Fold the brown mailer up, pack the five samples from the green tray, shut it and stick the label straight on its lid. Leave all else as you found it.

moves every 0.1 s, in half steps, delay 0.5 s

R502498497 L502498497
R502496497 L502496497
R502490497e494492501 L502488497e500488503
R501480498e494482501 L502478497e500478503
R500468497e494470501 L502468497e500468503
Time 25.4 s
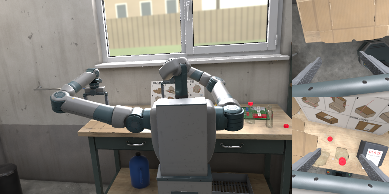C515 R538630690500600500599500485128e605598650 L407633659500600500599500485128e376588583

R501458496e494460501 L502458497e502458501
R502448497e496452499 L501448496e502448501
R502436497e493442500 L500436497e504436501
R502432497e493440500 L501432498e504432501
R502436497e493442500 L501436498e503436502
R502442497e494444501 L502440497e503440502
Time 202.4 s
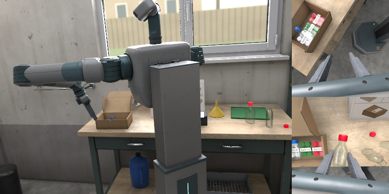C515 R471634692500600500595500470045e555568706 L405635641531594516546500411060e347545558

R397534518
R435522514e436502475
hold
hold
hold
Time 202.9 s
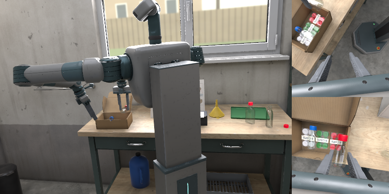C515 R444643689501600499599499484045e529572700 L405635641531594516546500411060e347545558

hold
hold
hold
hold
R506496499
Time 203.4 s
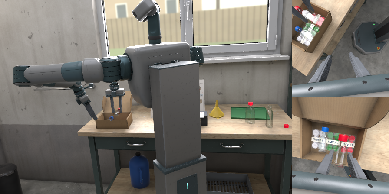C515 R436646691500600500599500484045e521572697 L405635641531594516546500411060e347545558

hold
R507496500
hold
hold
hold
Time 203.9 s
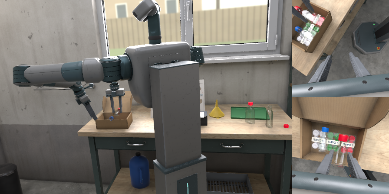C515 R436646691500600500599500484045e521572697 L404635641531594516546500411060e347545558

R503528502
R504556505
R504578508
R504580508
R502570507
R503558502
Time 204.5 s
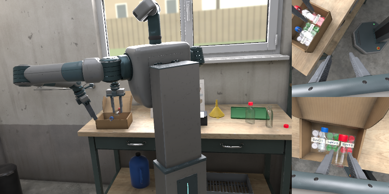C515 R436646691500600500599500484045e521573697 L405635641531594516546500411060e347545558

R503536500
R503518500500500500512
hold
hold
hold
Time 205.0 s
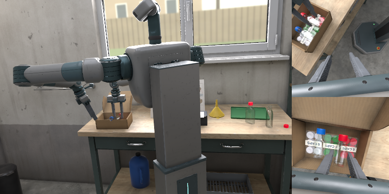C515 R436660693500600500599500484045e521581694 L405635641531594516546500411060e347545558

R502492497
R504458495e500474510
R503418492502498501505
R516392489503482502500
R532388481504462501508
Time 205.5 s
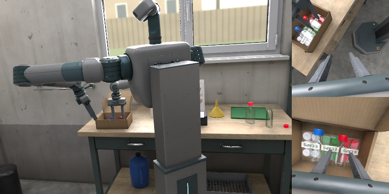C515 R436664693500600500599500484057e521583693 L405635641531594516546500411060e347545558

R547406480507442500500
R559430482509428502506
R569454484509420502500e564460531
R574466488508416503505
R579474492506414505500
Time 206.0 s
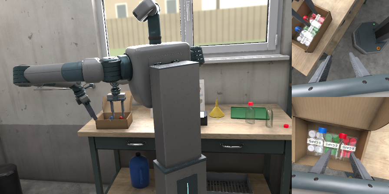C515 R438650691499600501600501492071e523575697 L404635641531594516546500411060e347545558

R582480497505414506500
R589486502504414508500
R591490506503416510504
R596494509502416511500
R598498509499416512500e632486507
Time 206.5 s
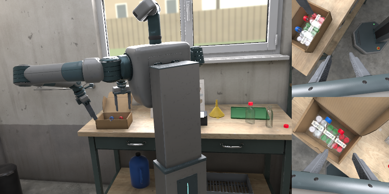C515 R450639689494600506590502544082e537567704 L405635641531594516546500411060e347545558

R600498510499414512500
R600498510499414512505
R600498510499414512500
R595498506499418512500
R571498506500440510500
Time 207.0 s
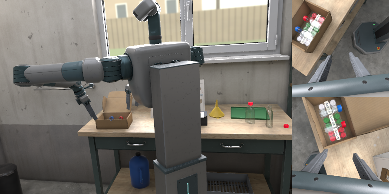C515 R466638690486599503554505584086e556565707 L405635641531594516546500411060e347545558

hold
hold
hold
hold
hold
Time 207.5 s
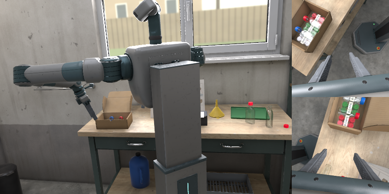C515 R485638692479597492499508600091e581562706 L405635641531594516546500411060e347545558

hold
B501505497
B502513491
B503521483
B504529477
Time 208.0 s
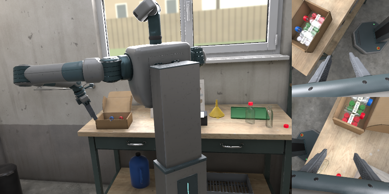C515 R488638693478597490489508599091e587562705 L405635641531594516546500411060e347545558

B505538471
B506545465
R498498496 B507551460
B509556456
B510560452
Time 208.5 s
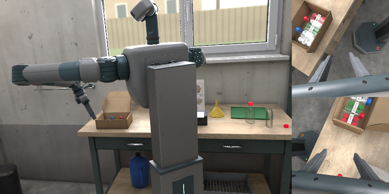C515 R487638692477597491494508599091e586562699 L401635644531594514542500409060e339545563

B510564450
B510566448
B511567447
B511566448
B511565449
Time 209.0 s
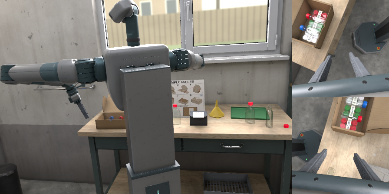C515 R480638687476597494508508599091e581562683 L389635652533594510529500404060e320545578

B510563451
B509559454
B508554458
B507548462
B506541467
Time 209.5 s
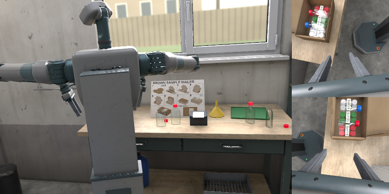C515 R470638683476597499527508596091e568562660 L373635666534594503510500400060e292545608

B505534473
B504526479
B502518486
B501509493
hold
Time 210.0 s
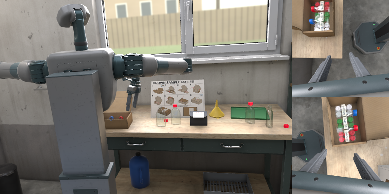C515 R461638682476597503543508590091e552562639 L362635682535594497493500400060e270545642

hold
hold
hold
hold
R498506503503490502500 L527470508508502519500
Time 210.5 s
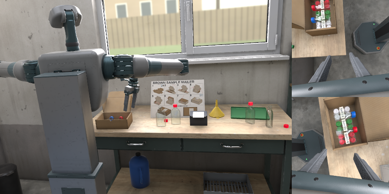C515 R458638682476597504547508588091e547562635 L360635686534594496488500401060e266545651

R497514508506482505500 L560440517516502535500
R499520512510474507500 L589418534522504547500
R499524514511472508500 L604418548522502547505
R498524516511470508500 L608432563518502539500e671428616
R495524516511470508500 L608446576512502527503e662444594
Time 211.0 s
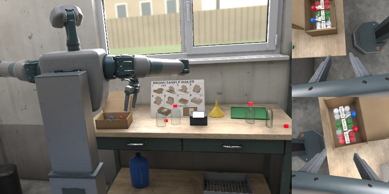C515 R459638681476597504547508588091e547562635 L360635686534594496488500401060e266545650

R492526517510472507500 L607464588508500516500e651464576
R494528518508476506500 L606474595504500508505
R496526522506482505500 L607484598503500502500
R499526522506488502500 L607488600503500500504
R502524521 L608490603503500500500
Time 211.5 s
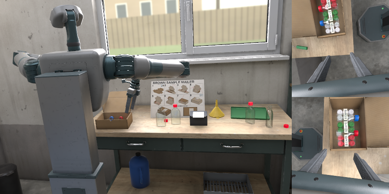C515 R458643685470595505528504596091e547565634 L380621697505600508485509402068e296531675

R503524520 L608488603503500500504e629512532
R502522517 L608488603e635514526
R502522511 L608488603501500498504e636522519
R499522504 L605490604e645526514
R499522502 L603490602504500498504
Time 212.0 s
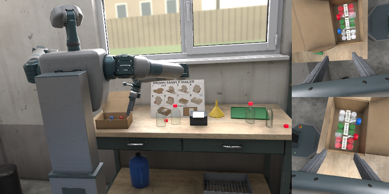C515 R457648689467594505516501599091e546568634 L399617715501600509484509402077e317529684

R498520499 L597492598
R498518499 L590492590
R498514496 L572492571
R500514497500500500500 L544496545
hold
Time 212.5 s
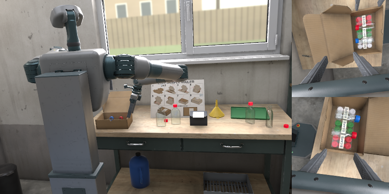C515 R458653692467594505516500599091e545571635 L423615738501600508484509402089e349533690

hold
hold
L497500500500500500500
R500514497
hold
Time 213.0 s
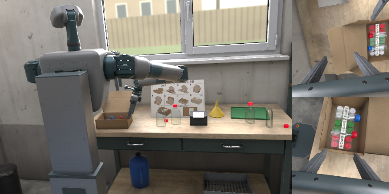C515 R458654692465594506516500599090e544572635 L436614751501600509484509402089e370538688

hold
hold
hold
hold
L494498501
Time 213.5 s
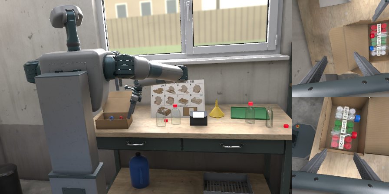C515 R458654692465593506516500599090e545572635 L437614752501599510484510402089e373539688

L493498502
hold
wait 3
L497526500
L499554502498500499497
L499576502
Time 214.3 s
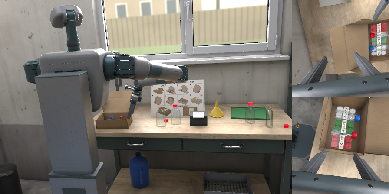C515 R458654692465593506516500599090e545572635 L436614752501599510484510402089e372539688

L499578502498502499500e524552495
L496556489499502502500e508532496
L494524475499502502497e489506502
L490484463496500502500e478484506
L490454457492500501486e475470504
L488430449486500502500e480460503
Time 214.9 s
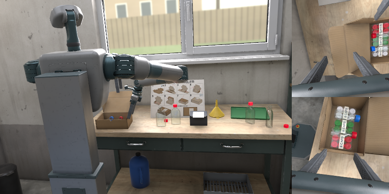C515 R458654692465593506516500599090e545572635 L436622753502600509484509402086e374545688

L486424435480500503481e483458502
L484420425478500503500e480458503
L482430414474500505483e480464500
L481444406471500506500e480474500
L481462406469500504500e482488501
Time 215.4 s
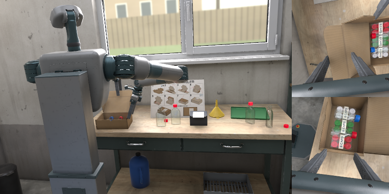C515 R458654692465593506516500599090e545572635 L435623748501600507484507402070e370542689

L484476428478500503500
L491486458486500502466
L493494482
hold
hold
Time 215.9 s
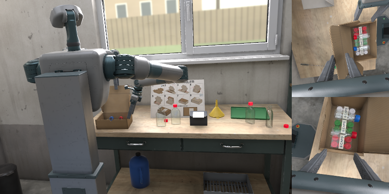C515 R458654692465593506516500599090e545572635 L433611734499600493484493402034e365535689

L496500499503500500500
L497500498520500497500
L497502498539500494500
L495504496557500490500
L495506494571502488500
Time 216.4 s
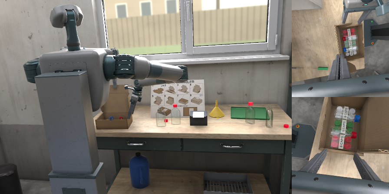C515 R458654692465593506516500599090e545572635 L431608725497599483484483403002e362534689

L495510494580502487500e438452493
L495514494582502487500
L495516494582502487500
L495518494582502487500
L496520495582502487500
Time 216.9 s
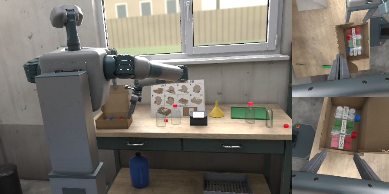C515 R458654692465593506516500599090e545572635 L431608725501600504484504401002e351528689

L498522493582502487500
L499522492582502487500
L498522489584502485500
L500516487571502488500e569596504
L501508488547502490500e550564503
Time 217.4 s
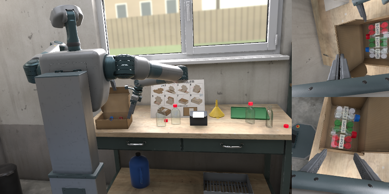C515 R458654692465593506516500599090e544572635 L431611724509580559487559421002e347526689

hold
hold
hold
hold
hold
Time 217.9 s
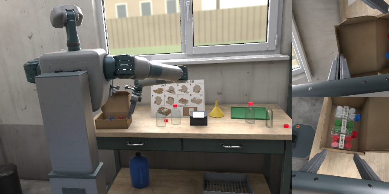C515 R458655692465593506516500599090e544572635 L430616723515537592494593463002e358544690

L495510476483500502500
L490524453462500507525
L486534429446500509500e466470502
L486544412434502511540
L486532412437500510518
L486528409441500508518
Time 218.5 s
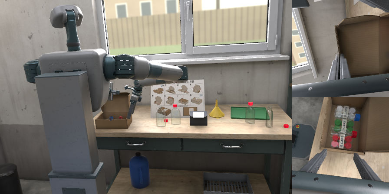C515 R458655692465593506517500599090e544573635 L431616722515532593495595468002e359544690

L484528411451502508500
L485530416460502507505e482494501
L486534419468502506500e494504501
L485538424475500504503
L487542428480500503500
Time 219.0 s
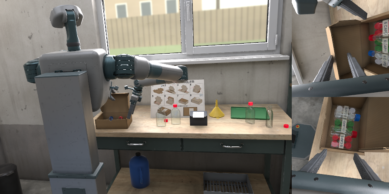C515 R458655692465593506516500599090e544572635 L428621709512563577490578438060e353539690

L488548433
L488552439
L489556442
L488560449
L489566454e524556495
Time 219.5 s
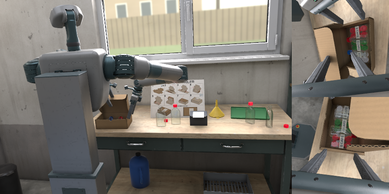C515 R458655692465593506516500599090e544572635 L426627693510579560487561422070e352540690

L492570461e519560494
L492572467e518560493
L493574472
L494576478
L494576481
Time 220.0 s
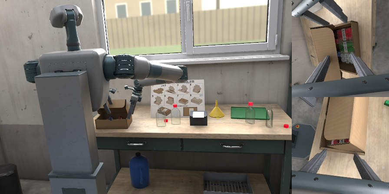C515 R458655692465593506516500599090e544572635 L424635682510581558487558420070e356548690

L494574481
L495554486
hold
hold
hold
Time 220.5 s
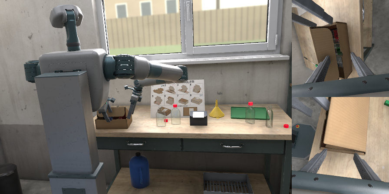C515 R458655692465593506516500599090e544573635 L423650675510581557487558420069e360563688

hold
hold
L495502484500500500460
L493496470499500502460e512506497
L493470472497500500460e508482503
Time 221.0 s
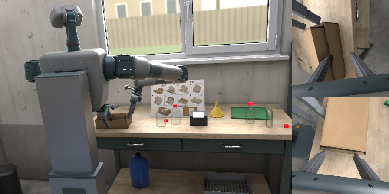C515 R458655692465593506516500599090e544572635 L423658672510582557487558419069e361568687

L496438489492500501466
L500420520479500504500
L503418542461500508500
L509424562450500510500
L513432570447500508500
